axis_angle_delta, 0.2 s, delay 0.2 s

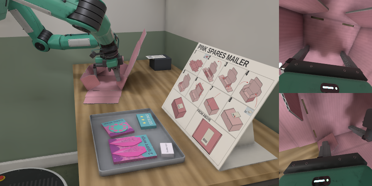R 587 60 56, 25 14 -96, 25 95 21, 0. L 548 201 15, 0 0 -100, 97 -23 0, 110. Base. Camera 387 -1108 436, 24 90 -36, 97 -25 0

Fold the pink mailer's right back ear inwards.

right position: -0.6 -0.9 0.4; rotation: 0.39 -0.11 -0.91 0.6; gripper: 4.0
left position: -0.1 0.0 -1.2; rotation: -0.39 -0.92 0.00 0.6
base: 0.0 0.0 0.0
